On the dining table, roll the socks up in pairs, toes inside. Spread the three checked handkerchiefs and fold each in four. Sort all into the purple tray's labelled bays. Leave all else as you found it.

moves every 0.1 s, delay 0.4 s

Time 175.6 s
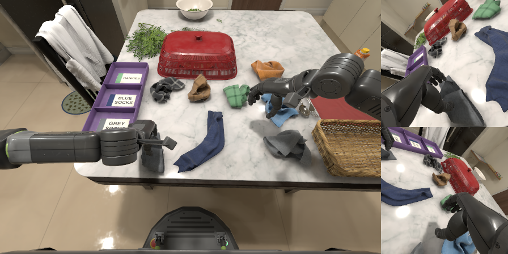C556 R556606340500600500443500582056t515511624i521582625m504583625r487583622l473585609e627560267 L465624317501600503497503400056t515489625i521417626m504417625r488417621l473418611e385576286 E500552

Lt500499500i500502500m500501500l500498499
L500499499t500491499i500507500m500504500l500507499
Lt500504500i500499500m500501500l500505500
Lt500504500l500503500
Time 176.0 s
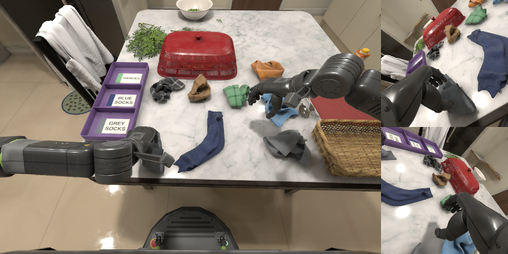C556 R556605340500600500443500582056t515511624i521582625m504583625r487583622l473585609e627560267 L466624312501600508490508401048t515485625i521422626m504421625r488422621l473418610e384577284 E500552

Lm500499500l500501500
R499496499 L499500500e499496500
R499492499e498502499 Le499493498
R500487499e497501498 L500500499e500491495
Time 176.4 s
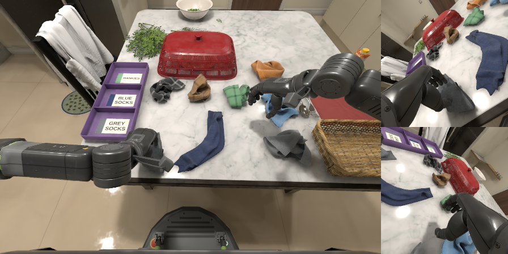C556 R556606340500600500443500582056t515511624i521582625m504583625r487583622l473585609e627560267 L466624311501600508489508401039t515479624i521426625m504424625r488422621l472419609e383577284 E500552

R500485499e497498497 L500501498e500490493
R500482500e497493498 Le500488492
R499481500e496491498 Le500486492
R499480500e496489498 Le501485492
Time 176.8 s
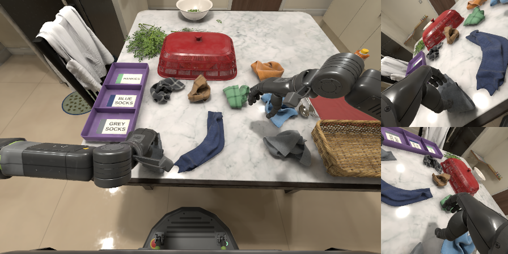C556 R555605341500600500443500582056t515511624i521582625m504583625r487583622l473585609e626561267 L466625312501600508489509401045t515483624i521424625m504423625r488422621l472420609e383577284 E500552

R499480499e496489498 Le501485493
R500481499e497490498 Le501486494
R500483500e497492498 L499499500e501488495
R500486500e497494499 Le501490496
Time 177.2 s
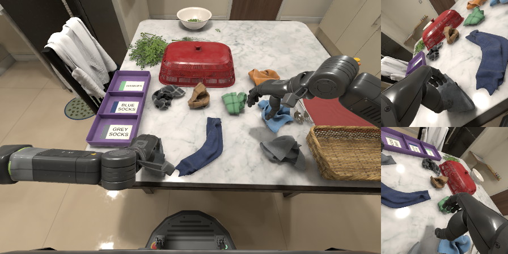C554 R556606344500600500443500582056t515511624i521582625m504583625r487583622l473585609e625566270 L466633315501600508489508401045t515483624i521424625m504423625r488422621l472420609e384580284 E500552

R499489500e497497499 L500498500e501492497
R499493499e497502500 Le501495498
Re498504499
hold
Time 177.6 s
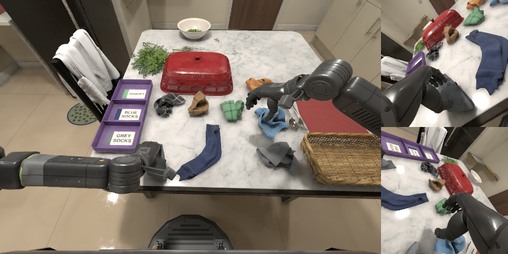C553 R556607347500600500443500582056t515511624i521582625m504583625r487583622l473585609e623571272 L466641318501600508489508401045t515483624i521424625m504423625r488422621l472420609e384582285 E500552

hold
R499499500
hold
L499499499t500498500i500501500m500501500r500501500l500501500
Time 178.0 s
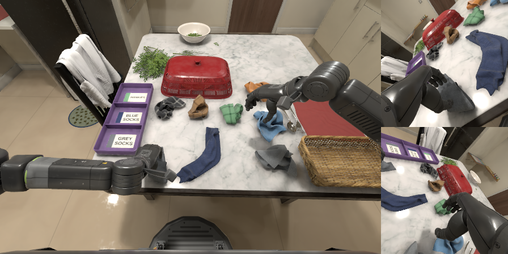C552 R556607348500600500443500582056t515511624i521582625m504583625r487583622l473585609e622574272 L466645319501600508489508401045t515483624i521424625m504423625r488422621l472420609e385584285 E500552

L498500492502501499500t500496500r500502500l500502500
L496501483504503499500t500499500r500501500l500501500
L495503479505505499500t500499500r500504500l500504500
L496504480505505499500t501490499i500506500m500503500r500505500l500505500
L496505485505505499500t500497500i500503500r500503500l500503500
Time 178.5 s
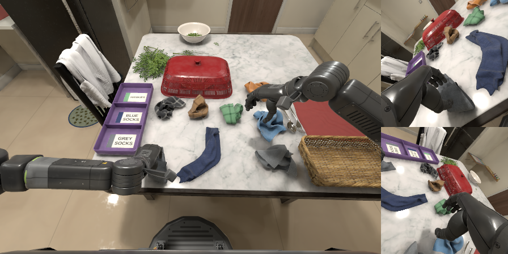C553 R556608348500600500443500582056t515511624i521582625m504583625r487583622l473585609e622574272 L466644318501600509489509401042t515482624i521424625m504424625r488423621l472421609e384584284 E500552

L497506490505505499500t500498500i500504500m500504500r500502500l500502500
L498508494504503499500t500496500i500503500m500501500
L499509497503501500500t499502500i501500500
L500511498503500500500t500498500i500501500m500501500r500501500e502505499
